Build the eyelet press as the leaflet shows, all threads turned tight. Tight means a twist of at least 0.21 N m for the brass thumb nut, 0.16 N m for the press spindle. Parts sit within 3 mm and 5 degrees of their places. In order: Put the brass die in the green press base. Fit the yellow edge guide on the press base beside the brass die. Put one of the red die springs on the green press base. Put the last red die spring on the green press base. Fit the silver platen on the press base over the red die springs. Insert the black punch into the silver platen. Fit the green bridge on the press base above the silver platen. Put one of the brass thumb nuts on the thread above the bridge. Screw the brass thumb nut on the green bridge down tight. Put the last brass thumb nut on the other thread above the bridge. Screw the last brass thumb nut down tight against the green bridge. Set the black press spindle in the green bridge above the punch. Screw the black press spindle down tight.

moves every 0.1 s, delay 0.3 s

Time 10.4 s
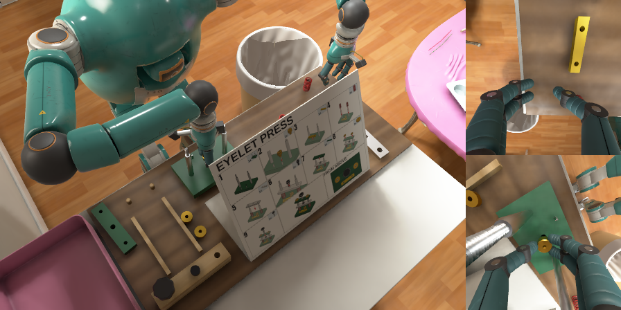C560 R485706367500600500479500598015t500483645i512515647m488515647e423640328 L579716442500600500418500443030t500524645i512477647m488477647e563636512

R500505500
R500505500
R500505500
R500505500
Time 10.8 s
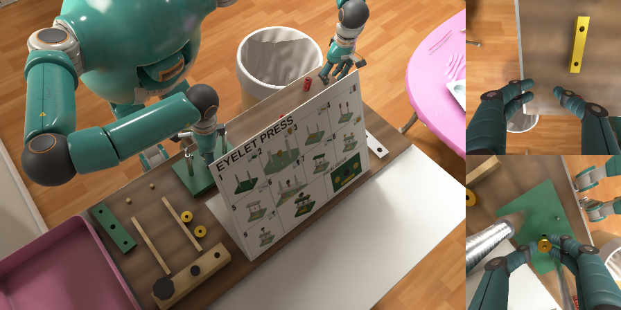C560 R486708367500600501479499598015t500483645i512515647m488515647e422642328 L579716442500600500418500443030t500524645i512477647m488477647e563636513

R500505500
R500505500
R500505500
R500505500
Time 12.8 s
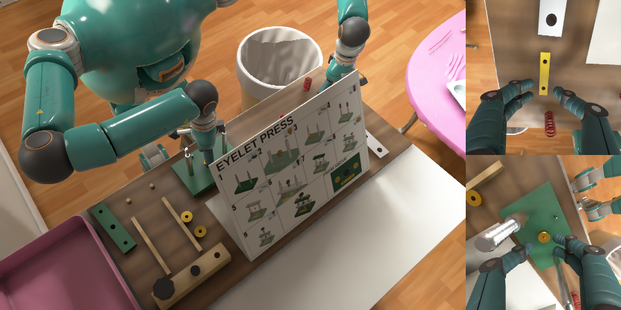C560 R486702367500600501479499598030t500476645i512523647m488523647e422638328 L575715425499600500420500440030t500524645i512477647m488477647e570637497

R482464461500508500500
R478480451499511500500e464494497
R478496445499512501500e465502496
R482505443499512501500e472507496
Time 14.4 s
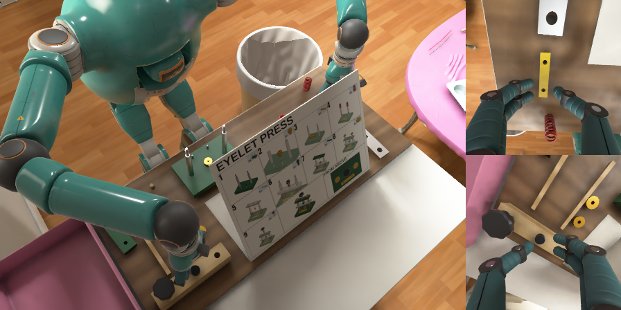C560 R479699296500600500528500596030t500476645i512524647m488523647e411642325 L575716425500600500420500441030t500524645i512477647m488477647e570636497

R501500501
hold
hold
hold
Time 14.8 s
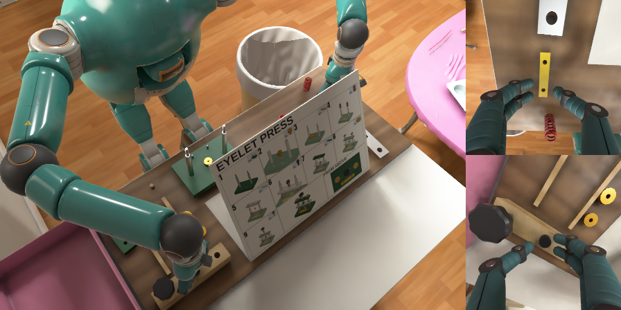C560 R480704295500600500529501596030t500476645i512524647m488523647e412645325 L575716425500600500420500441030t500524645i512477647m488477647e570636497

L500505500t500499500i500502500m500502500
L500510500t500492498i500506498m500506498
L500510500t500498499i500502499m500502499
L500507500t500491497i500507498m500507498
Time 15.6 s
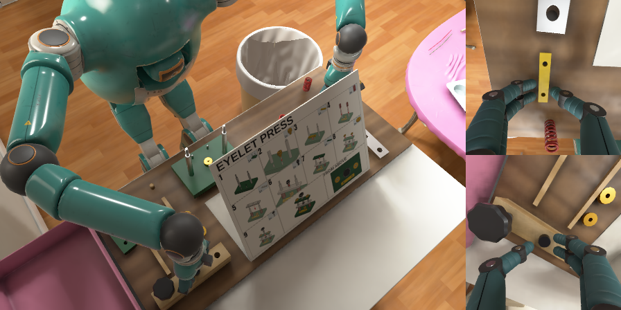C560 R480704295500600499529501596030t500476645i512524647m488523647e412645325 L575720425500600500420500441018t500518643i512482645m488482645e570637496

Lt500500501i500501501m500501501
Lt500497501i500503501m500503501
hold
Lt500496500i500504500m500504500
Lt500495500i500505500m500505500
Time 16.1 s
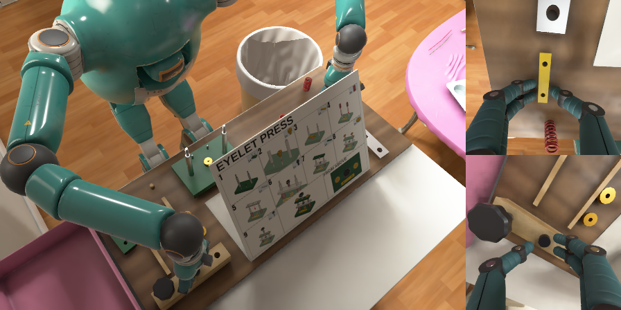C560 R480704295500600499529501596030t500476645i512524647m488523647e412645325 L575720425500600500420500441020t500519645i512482646m488482646e570637496

Lt500497500i500505500m500505500
Lt500497499i500502499m500502499
Lt500491496i500506497m500506497
Lt500486493i500510495m500510495
Lt500485493i500511495m500511495
L500499500i500511496m500511496
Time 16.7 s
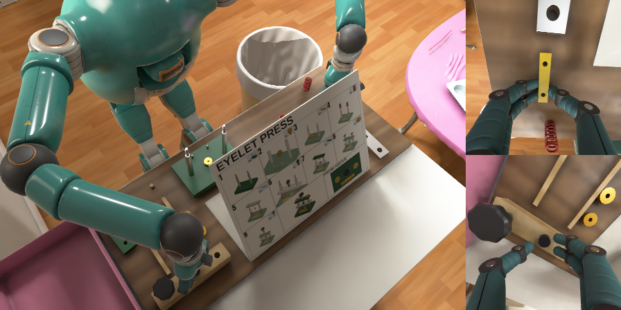C560 R480704295500600499529501596030t500476645i512524647m488523647e412645325 L575720425500600500420500441013t500515646i512485647m488485647e570637496

L499494500
L498487500
L491479498500497500500
L481472495501492500500
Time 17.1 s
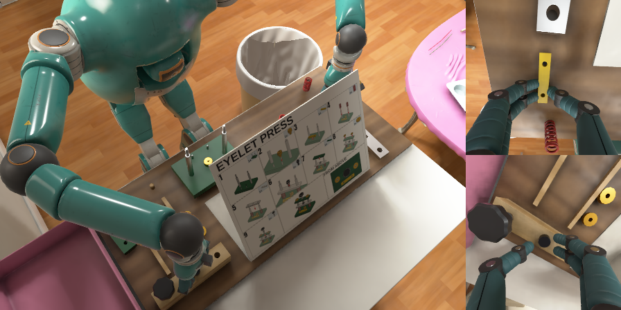C560 R480704295500600499529501596030t500476645i512524647m488523647e412645325 L575720425500600500420500441011t500514645i512486646m488486646e570637496

L469468492500487500500
L458465490500483500500
L453464489500481500500
L451463488500481501500
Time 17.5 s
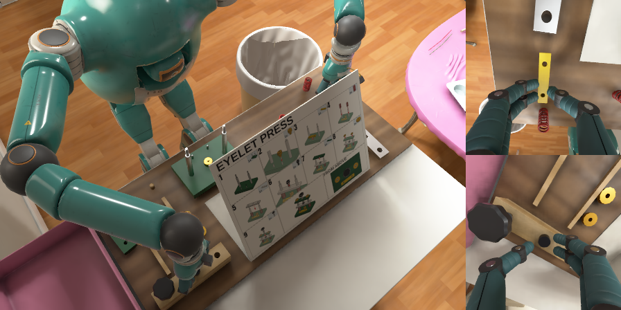C560 R480704295500600499529501596030t500476645i512524647m488523647e412645325 L571711424500600500423500436011t500514645i512486646m488486646e570636497

L450463488500480501500e500483477
L450463488500479501500
L450465487500479501500
L449468484500479501500
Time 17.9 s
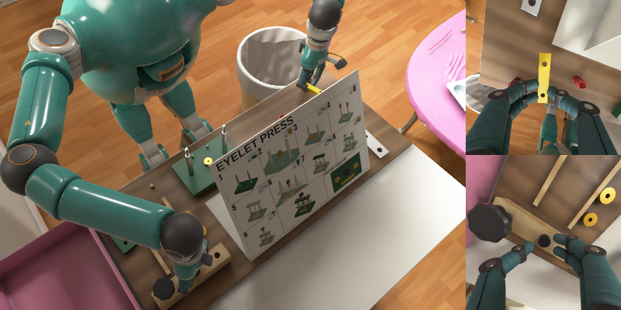C560 R480704295500600499529501596030t500476645i512524647m488523647e412645325 L551695419500600500443500418011t500514645i512486646m488486646e570632492

L448475479501477501500e491474452
L448483473500476501500e485473446
L448493467500475501500e481477442
L450503463500475501500e476482440
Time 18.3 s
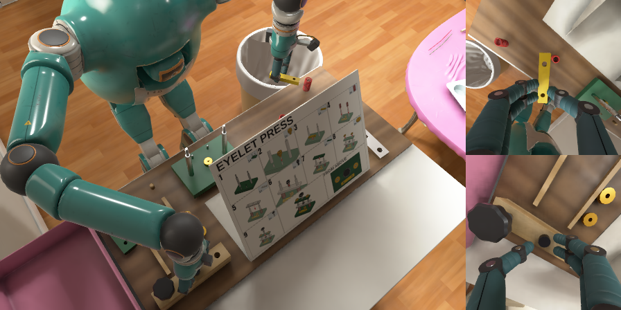C560 R480704295500600499529501596030t500476645i512524647m488523647e412645325 L528680414500600500471500404011t500514645i512486646m488486646e569622477

L453510460500475501500e471487441
L455514459499475501500e468492444
L456518459499474501500e465496447
L457522459499473501500e462499450
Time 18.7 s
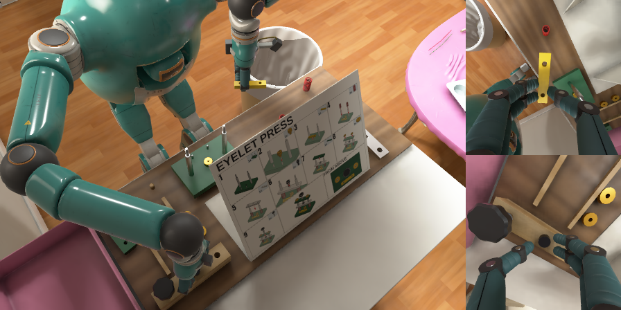C560 R480704295500600499529501596030t500476645i512524647m488523647e412645325 L505676400500600501508501400011t500514645i512486646m488486646e559612452

L462531464499477500500e464506455
L470540470499483500500e470514461
L480543480499491501500e481519471
R500500500 L490541489e490519480
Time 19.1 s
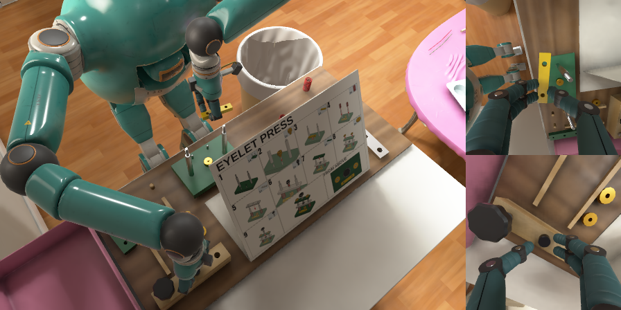C560 R480704295500600499529501596030t500476645i512524647m488523647e412645325 L485684383499600501546501411011t500514645i512486646m488486646e543609428

L497533496
L499522499
L500511500
L500503500500500500500
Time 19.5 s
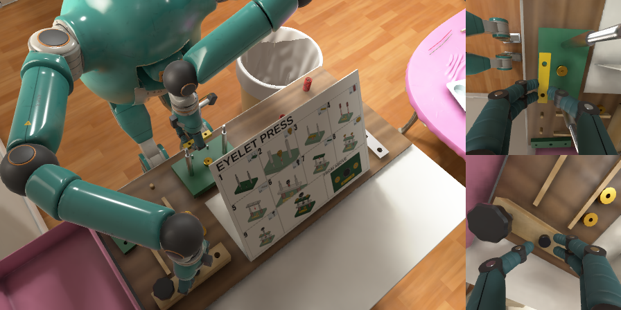C560 R480704295500600499529501596030t500476645i512524647m488523647e412645325 L475704374500600501559501420011t500514645i512486646m488486646e533618413

L501500500
hold
hold
hold
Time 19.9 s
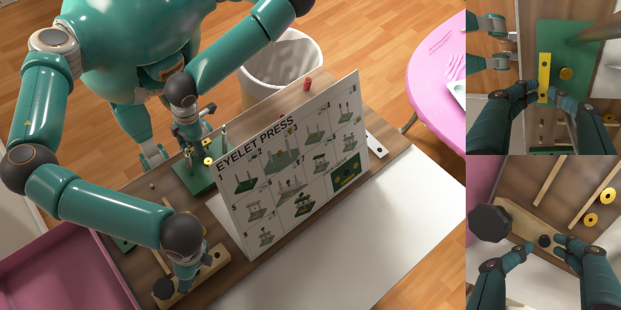C560 R480704295500600499529501596030t500476645i512524647m488523647e412645325 L475708374499600501559501420011t500514645i512486646m488486646e533620412

L501500500
L503500500500499502500
L504501501
L502503501
L500505500
L499506499
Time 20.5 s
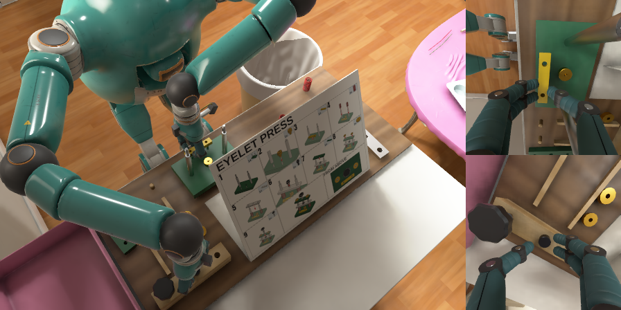C560 R480704295500600499529501596030t500476645i512524647m488523647e412645325 L476708374498600501560502420011t500514645i512486646m488486646e534620413

L500506500
L500505500
L500505500
L500506500
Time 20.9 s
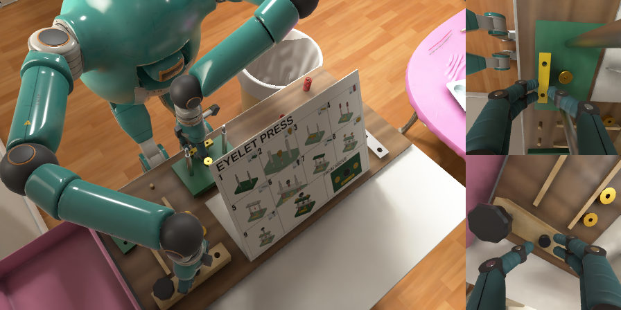C560 R480704295500600499529501596030t500476645i512524647m488523647e412645325 L476710374497600501560502420011t500514645i512486646m488486646e534621412

L500506500
L500505500
L500505500
L500506500
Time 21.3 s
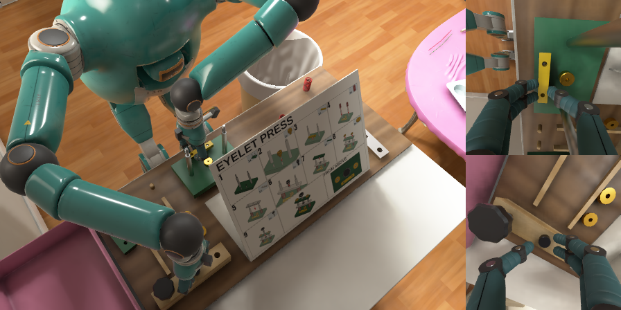C560 R480704295500600499529501596030t500476645i512524647m488523647e412645325 L476712374497600501560502420011t500514645i512486646m488486646e534622412

L500504500
L500500500
hold
hold
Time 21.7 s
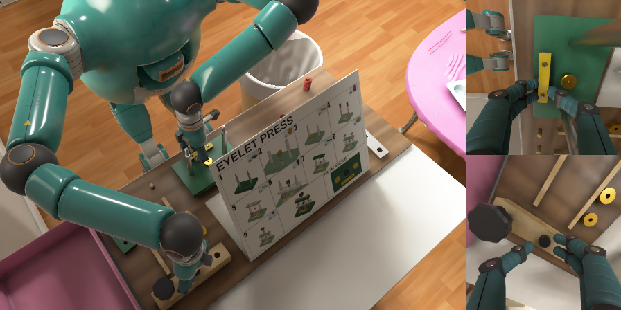C560 R480704295500600499529501596030t500476645i512524647m488523647e412645325 L476714374498600501560502420011t500514645i512486646m488486646e534624411

hold
hold
hold
Lt500489495i500510496m500510496
L500499500t500495499i500504499m500504499
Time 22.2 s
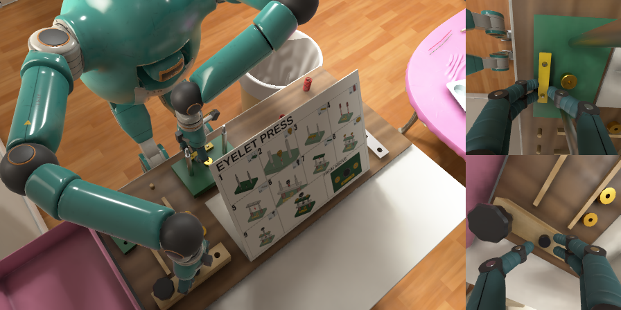C560 R480704295500600499529501596030t500476645i512524647m488523647e412645325 L476714374498600501560502420011t500514645i512486646m488486646e534624411

Lt500501500i500499500m500499500
L500497500t500502500i500498500m500498500
L500491500t500503500i500497500m500497500
L500484500t500503500i500496500m500496500
L500473500t500510500i500490500m500490500
L500462501t500510500
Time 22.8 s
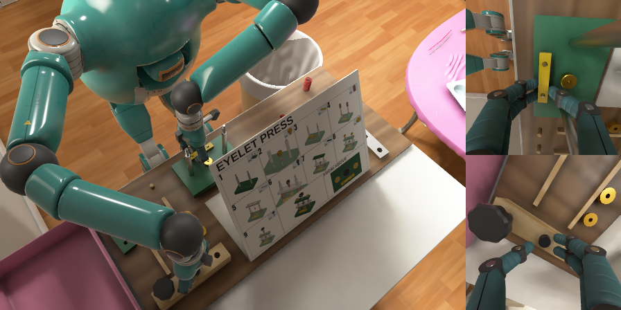C560 R480704295500600499529501596030t500476645i512524647m488523647e412645325 L476714374498600501560502420014t500516645i512484647m488484647e534623411

L504451502i500493500m500493500
L509445504
L521448510
L534458517500501500500t500501500
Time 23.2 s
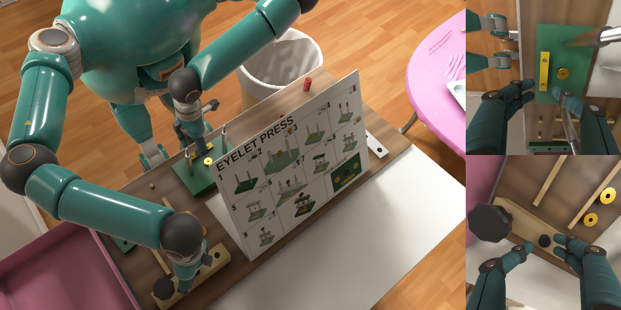C560 R480704295500600499529501596030t500476645i512524647m488523647e412645325 L476702374497600500560502420030t500524645i512477647m488477647e535618415

L546476523e531492541
L553494526501501499500e534501543
L555508527e534509543
L553517526
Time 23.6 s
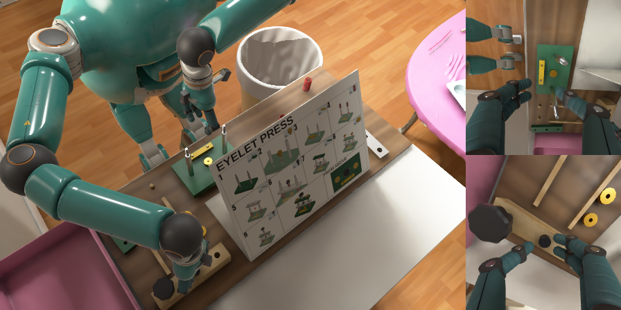C560 R480704295500600499529501596030t500476645i512524647m488523647e412645325 L485680378497600500560502420037t500527645i512474647m488474647e542609427

L551524526500501499500
L549530525
L547534523
L544535521e515519533
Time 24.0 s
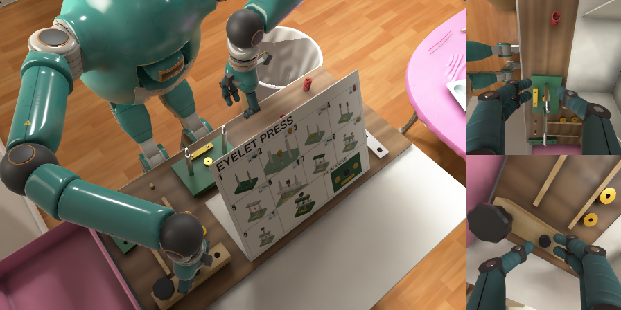C560 R480704295500600499529501596030t500476645i512524647m488523647e412645325 L509682389498600500559502419037t500528645i512474647m488473647e558612446

L536534518501501499500
L527531514
L516527508
L506521503
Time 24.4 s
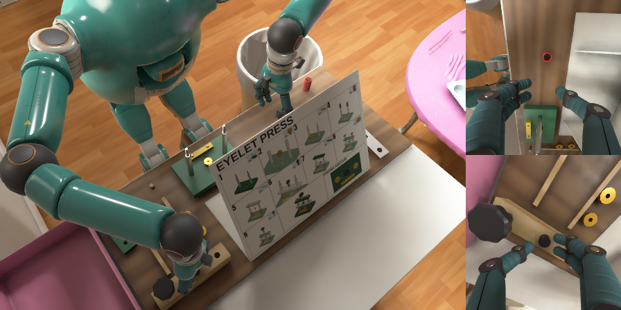C560 R480704295500600499529501596030t500476645i512524647m488523647e412645325 L532698400498600500558501419037t500528645i512474647m488473647e569624465

L501511500
hold
L500500500
hold
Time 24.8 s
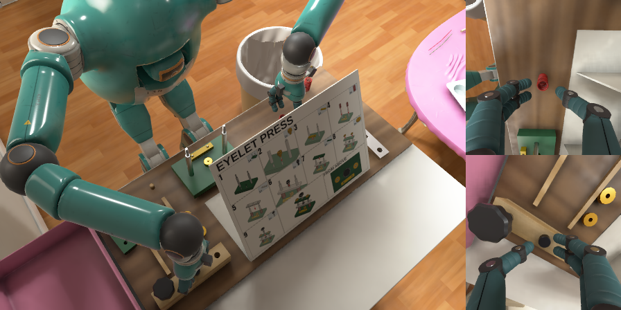C560 R480704295500600499529501596030t500476645i512524647m488523647e412645325 L538709403498600501557502418037t500528645i512474647m488473647e570628467

L500501500t500496500i500504500m500504500
L500505500t500495500i500505500m500505500
L500509500t500495500i500505500m500505500
L500508500t500495500i500505500m500505500
L500506500t500495500i500505500m500505500
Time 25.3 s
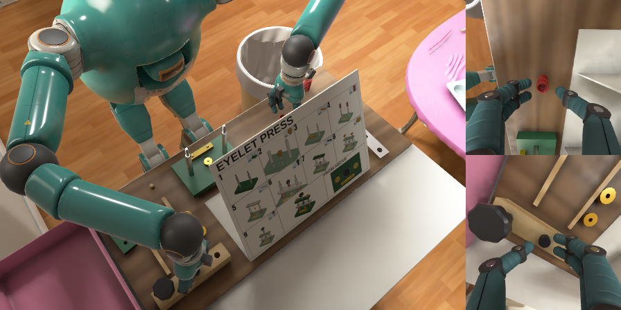C560 R480704295500600499529501596030t500476645i512524647m488523647e412645325 L538709403499600501557501418036t500527645i512474647m488474647e571628467

L500503499499500499500t500495500i500505500m500505500
Lt500495500i500505500m500505500
L500500500500500500500t500495500i500505500m500505500
Lt500495500i500505500m500505500
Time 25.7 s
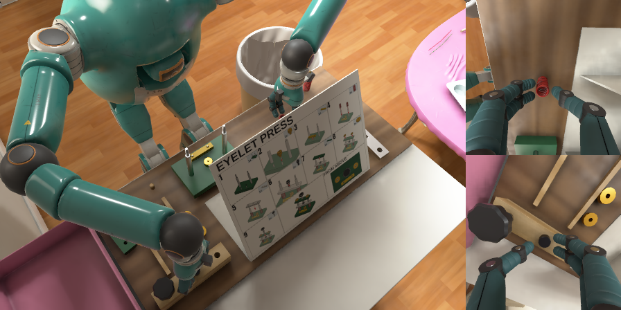C560 R480704295500600499529501596030t500476645i512524647m488523647e412645325 L538712403499600501557501418023t500521645i512480647m488480647e571630466

Lt500499500i500501500m500501500
Lt500495498i500503498m500504498
Lt500491496i500506497m500507497
L500500500t500489495i500508497m500509497
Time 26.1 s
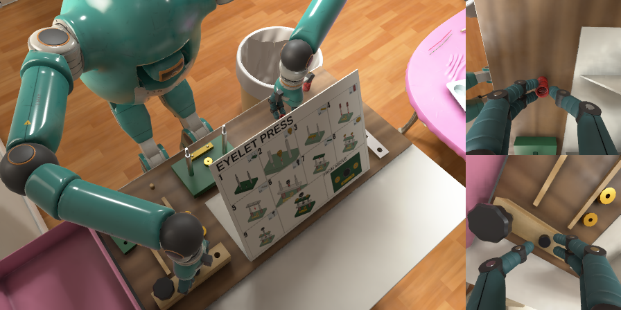C560 R480704295500600499529501596030t500476645i512524647m488523647e412645325 L538712403499600500557501418015t500516646i512485647m488485647e571630466

Lm500508497
L500498500t500490496i500508497m500509497
L500493500
L499487498
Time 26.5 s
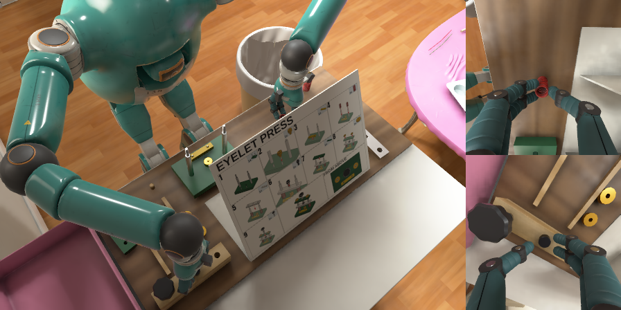C560 R480704295500600499529501596030t500476645i512524647m488523647e412645325 L538713403499600500557501418013t500515645i512485646m488485647e571630466

L493480489
L486475479e492486479
L478472467500501500500e488483466
L472472458e484486455
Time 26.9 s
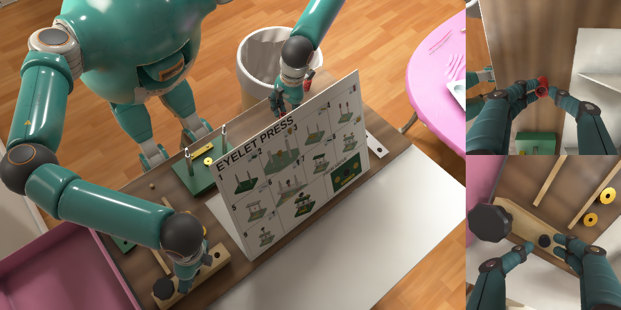C560 R480704295500600499529501596030t500476645i512524647m488523647e412645325 L537708402499600500557501418013t500515645i512485646m488485647e571629467

L467472454500501500500e479486450
L464472455500501500500e474486451
L460470458500502500500e471486455
L456470464e468486460
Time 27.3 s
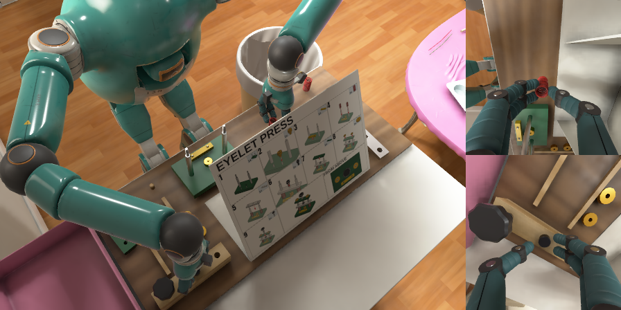C560 R480704295500600499529501596030t500476645i512524647m488523647e412645325 L525695384500600501556501417013t500515645i512485646m488485647e563621447

L451470471499501500500
L448471476499501500500
L446471481500501500500
L446473485500501500500
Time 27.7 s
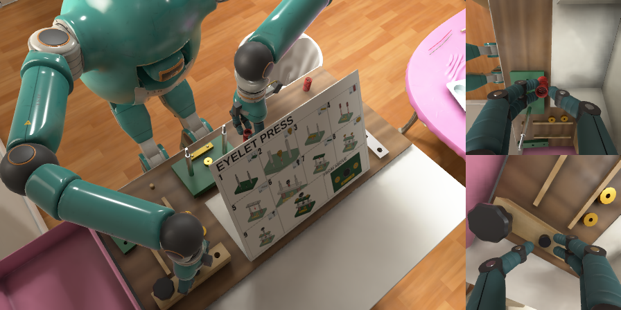C560 R480704295500600499529501596030t500476645i512524647m488523647e412645325 L505682368500600501555501416013t500515645i512485646m488485647e548615429

L451477488
L460484491500501500500
L475499494
L488511497
